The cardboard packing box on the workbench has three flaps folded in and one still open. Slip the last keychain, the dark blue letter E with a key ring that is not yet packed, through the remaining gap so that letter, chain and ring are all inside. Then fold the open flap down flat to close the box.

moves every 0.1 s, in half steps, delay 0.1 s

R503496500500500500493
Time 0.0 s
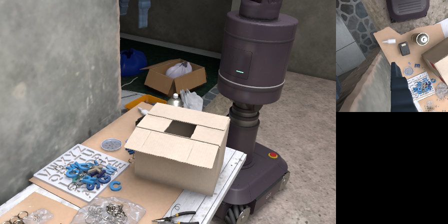C528 R479573552501600500570499428116e518454571

R503500498500504500500
R504506495497510500478
R503516490493518498500
R503524488490526497477
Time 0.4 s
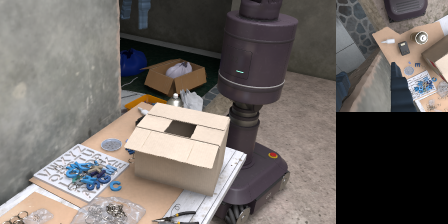C528 R480575551502600498564497423094e517456571

R502530483490532497500
R504532482489534496477
R506534481489534496500
R505538479489534496483
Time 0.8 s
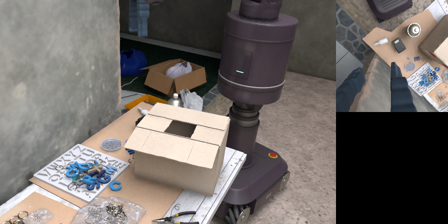C528 R480583547504599490543489410061e513461573

R501542472489536496500
R501546464489536496492
R501556457488534494500
R499566448488534494500
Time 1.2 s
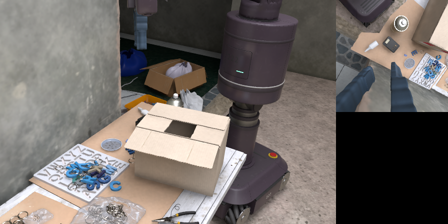C528 R480595540505598481516481403043e507470572

R500572443490532493500
R500576436490532493500
R496580431490532493500
R498582430490530493500
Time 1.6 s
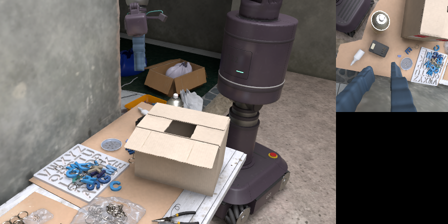C528 R479612526507596473490474404043e498486565

R499582431490528493500
R498582430490530493500
R495582429490530493500
R496580431490530493500
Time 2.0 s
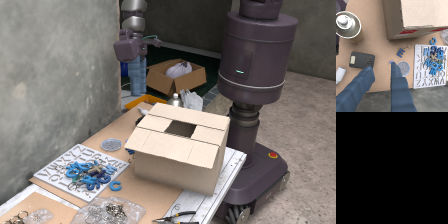C528 R477631511508594466467470410043e493505556

R499580431490530493500
R498578437491532492500
R496564448490532490500
R493546460489532488500
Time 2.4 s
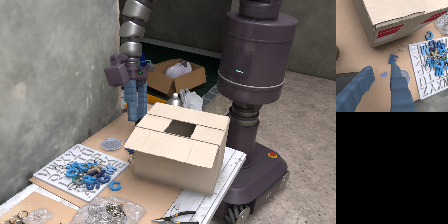C528 R476648497508590458444469423043e495525545

R494532472489532486500
R496522478491530484500
R495520484490530483500
R494518482490530483500
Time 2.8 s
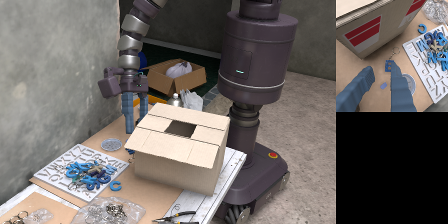C528 R475654492509586450424473441043e496535542

R495520486491530484500
R496518485491528484500
R496512488490522487500
R497510492493516490500
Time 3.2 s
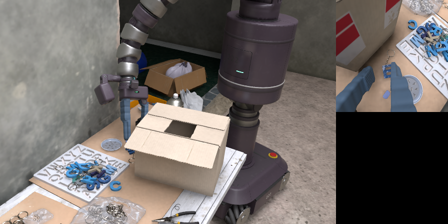C528 R473659489509582443411481459043e495544542

R498502497496510495500
R499498498
hold
hold
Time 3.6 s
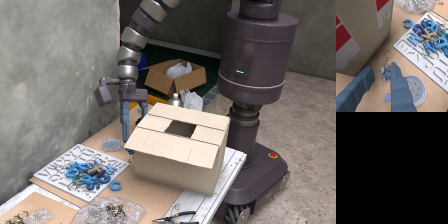C528 R473660489508580441409482463043e495545542

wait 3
R503494500
R503492500
hold
hold
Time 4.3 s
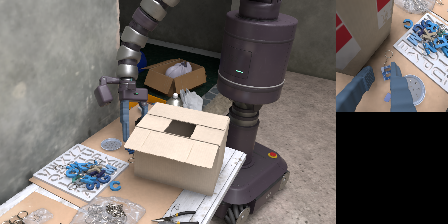C528 R473659489508580441409482463043e495545542

hold
R502498499
R499502496
R498504494
R499504496501498502500
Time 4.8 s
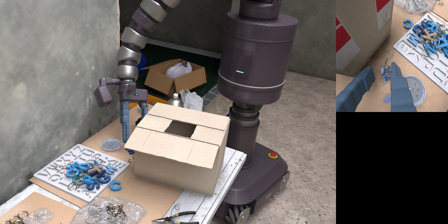C528 R473660488508581441409482463043e495546541

R501502494
R501502494
R502504496
R502508499
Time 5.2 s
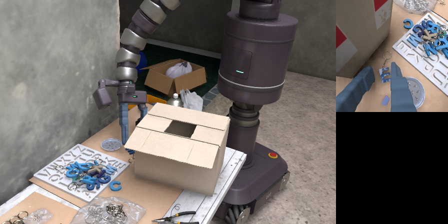C528 R472662487508581442409482462043e496547540

R502510499
R503508500
R503508500
R500508500
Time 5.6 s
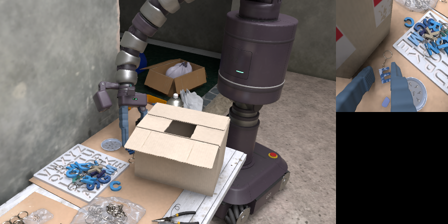C528 R472664487508581442409482462043e496550539

R500508500
R500506500
R502506499
R502506499500500500489
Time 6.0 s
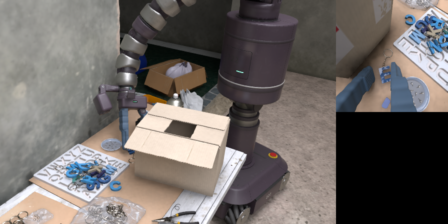C528 R472667487508581442409482462042e496552539

R500496500
hold
hold
hold
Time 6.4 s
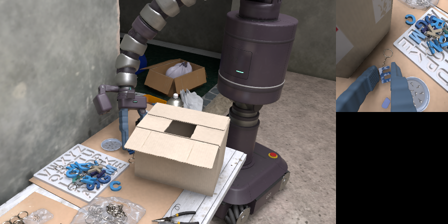C528 R472667487508581442409482462032e496552539

hold
hold
hold
R500498500498500501485
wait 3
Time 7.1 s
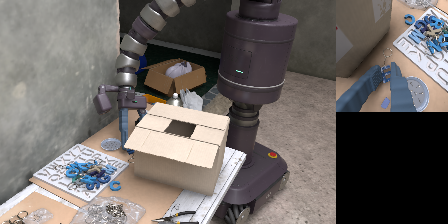C528 R472667487508581441409482462017e496553539

hold
hold
R502490499500496500511
R503484498500494500525
R502482493499486498500
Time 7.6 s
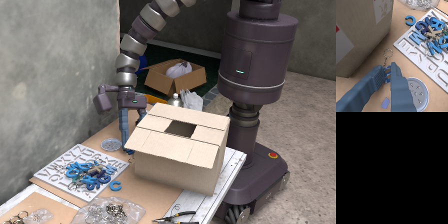C528 R472665486509581441410482460030e496552539

R502486489499480498500
R502492489498478497500e473512500
R504496489498480497500
Re479508505
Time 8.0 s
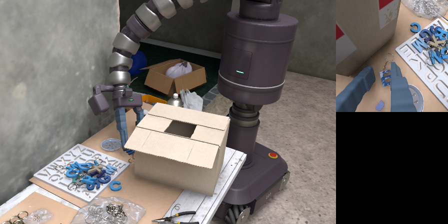C528 R472664484520580443417483447042e491554538

hold
hold
R501498502498500501500
hold
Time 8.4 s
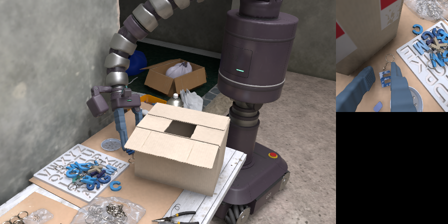C528 R473664484521579443418483446042e490554539

hold
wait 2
R503498500
R501502502499502498500
R501506502e496510505
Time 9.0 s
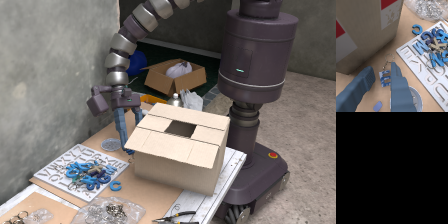C528 R472664484521579442417483446042e490554539

R501508502500500500500e488510507
R500506500e489508506
R502508499
R500506500
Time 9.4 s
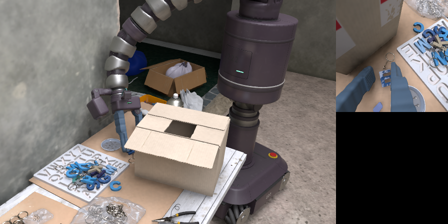C528 R473666484521579442417483446042e488556540

R501510502
R500496500
hold
hold
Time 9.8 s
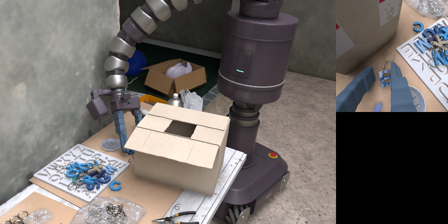C528 R472666484521579443417484446042e488556540

hold
hold
hold
R501502502500500500491
R501506502
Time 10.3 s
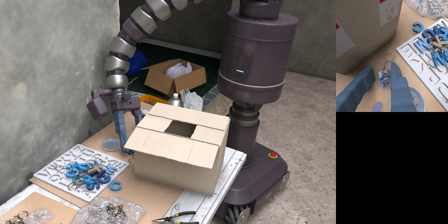C528 R472667484521579442417483447041e488556540

R501508502
R501508502500500503500
hold
hold
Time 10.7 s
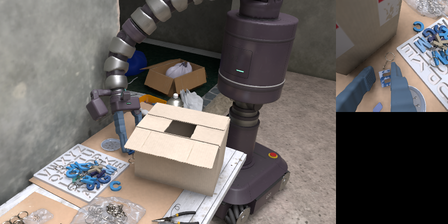C528 R473667484522579443417485446035e488557540

R498506497498500504482
hold
R500502497
hold
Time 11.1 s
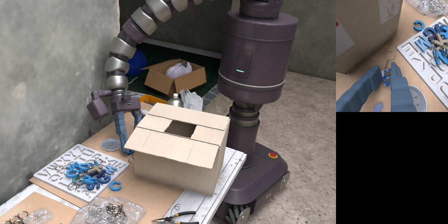C528 R473668484521579443417484447024e488557540

R502502499498500501492
hold
hold
R502484499503500500500
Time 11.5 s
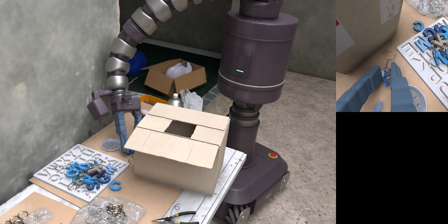C528 R473668484521579442417483447024e488557540

R502466499504504502500
R502458499507510502500
R500464500509518498500
R494468499512526496500
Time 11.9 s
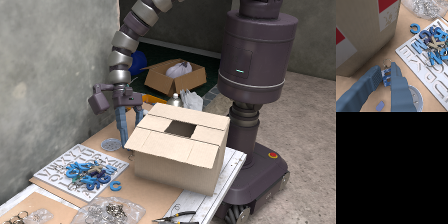C528 R472661484515582444413484453024e489546539

R496472501514532495500
R496468501512534496500
R495466504512534496500
R498448504509536496500
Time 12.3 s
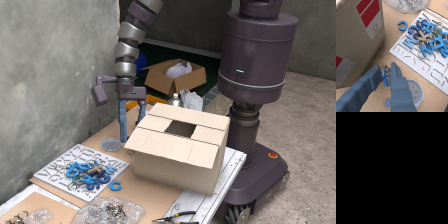C528 R471655484504586449403491476024e492534538

R505432506505536494500
R507412510500534493500
R512398513495534494500
R515390514491532492500
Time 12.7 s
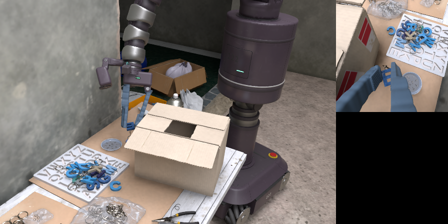C528 R473637486493585448400494503024e496516545

R515388514491530492500
R511392514491530492500
R516394511491532492500
R516410508492534493500
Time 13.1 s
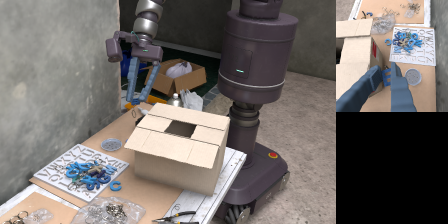C528 R477613488485582445404501528024e502498560

R520428500494536492500
R527450493497536490500
R529468486500536490500
R535488479503536490500
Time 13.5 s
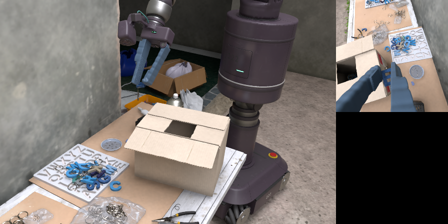C528 R482602487475582448415508553024e510494566

R537494473504536489500
R535498474506536491500
R535500474504536492500
R537496473504536492500
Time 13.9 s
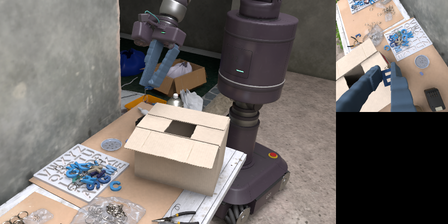C528 R489602481469585458434512574024e517496559

R537496473504536492500
R535496474504536492500
R537496473503536490500
R534496475504538492500
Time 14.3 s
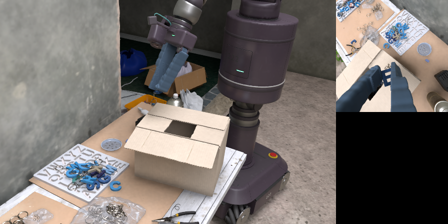C528 R497602475466589470457514589024e524493543

R534496475504536492500
R538496474504536492500
R534496475504536492500
R538498474504536492500
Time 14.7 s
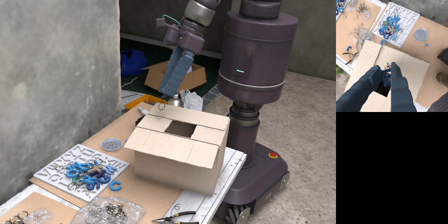C528 R504602469466592483485513598024e533491528

R537496475502536493500
R537496475502536493500
R537498475504534492500e546470408
R534496475504532495500e547474413
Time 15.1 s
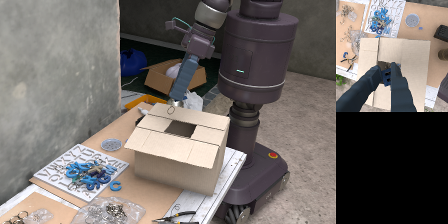C528 R511601464468595494512511599024e543488512

R538504481503532490500e540494430
R530498483502526493500e534500452
R516496488499516496500
R509496496
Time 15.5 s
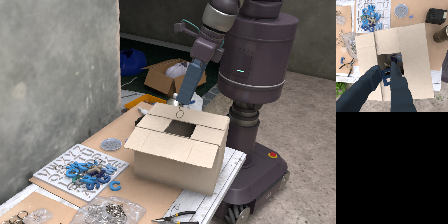C528 R518602460473596502532507595024e550487501

hold
R500496503500500500500
hold
R500498503
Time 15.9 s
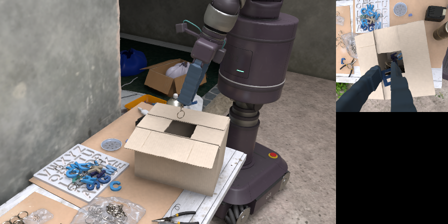C528 R518602460473596502532507594024e551487501

hold
hold
R498496504
hold
R498496504
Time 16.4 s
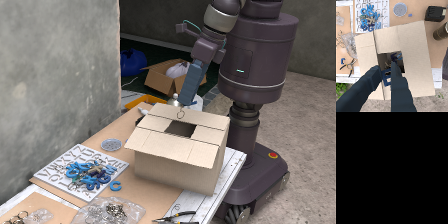C528 R518602460473596502532507594024e550487501

hold
hold
hold
R501514502
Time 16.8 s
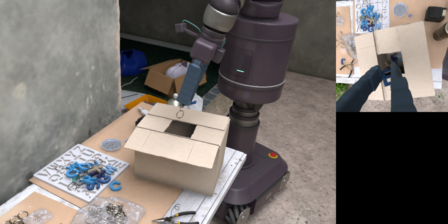C528 R517602460473596502532507594024e550487501

R500532503
R498544504
R495548504
R491546504
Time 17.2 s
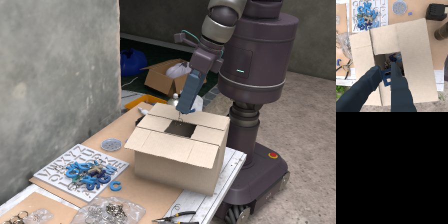C528 R517612460473596502532507594024e550494498

R486548508
R486546508
R488542504
R495540504
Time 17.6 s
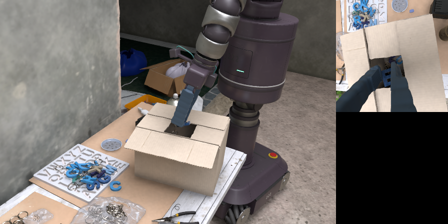C528 R514623461473596502532507594024e549502496

R499542506
R501540502
R502536499
R501534502
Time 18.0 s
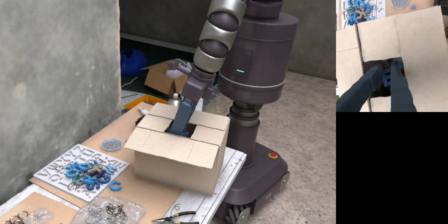C528 R514632461473596502533507594024e550509492

R502528503500500500510
R501514502499500498507
hold
hold
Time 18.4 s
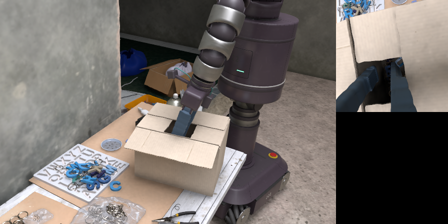C528 R514637462474596502533507594031e551512491

hold
hold
hold
hold
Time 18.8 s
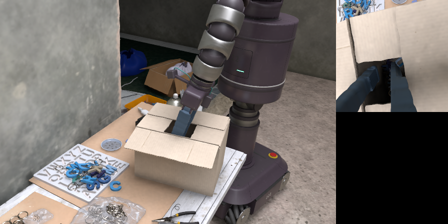C528 R514637462474596502533507594031e550512491

hold
R501496502
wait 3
R501478502
R501458502
R500438503
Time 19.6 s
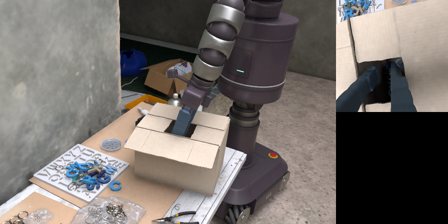C528 R514634461474596502532507594031e550509493

R499424506
R500418503
R500416500501502502497
R506428495504500505500
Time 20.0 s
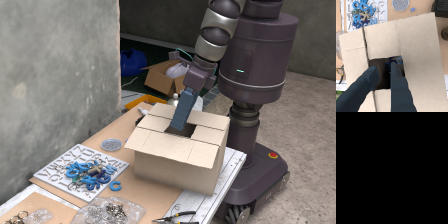C528 R515618461473596501532508594031e548496498

R520448480504498509493
R540476460508494517500
R555496444511492524493
R564504432511490529500
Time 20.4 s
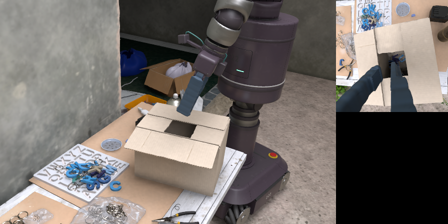C528 R521610455465593504528507596020e563494489

R568502424508488531494
R571506428509488533500
R571504425509488533497
R572506426508488531500
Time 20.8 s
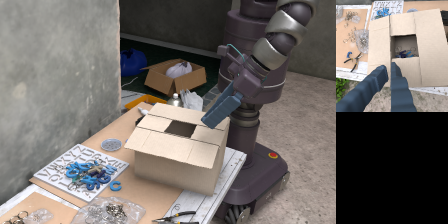C528 R535611439444582508520504598007e594508472

R566506434509488528495
R554520445508490524500
R541540457504490519500
R518562477501494512500
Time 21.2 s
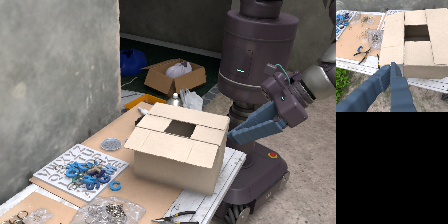C528 R549615425429570509512500599000e615530465

R495578494
R471572501
R459560505498498501500
R450550507e459538498
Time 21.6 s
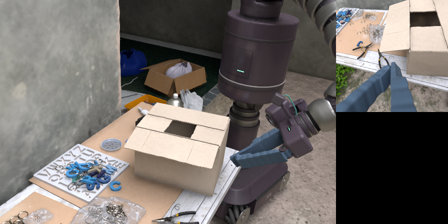C528 R547631423426567509511499599000e613548465

R448542507e449524495
R445540506e449528498
R449538505e454532502
R459524505e464520502
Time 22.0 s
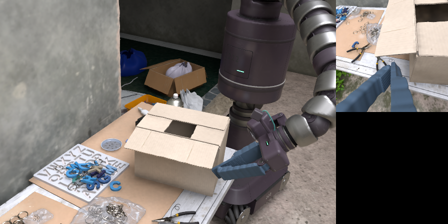C528 R536642424426567508510499599000e603556464

R469500505e472494499
R482474493
R487456482
R489446476
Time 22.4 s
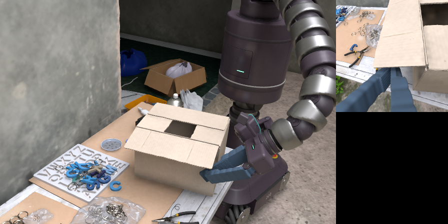C528 R530641423426567508510500599000e599553464

R491438472
R496430481
R499422496500500500500
R504418509499500498500
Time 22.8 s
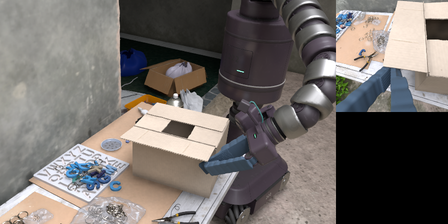C528 R529627418426567507510500600000e597542462

R509422526500500497500
R514428539499502496500
R517436547500502493500e505404521
R519448558501502492500
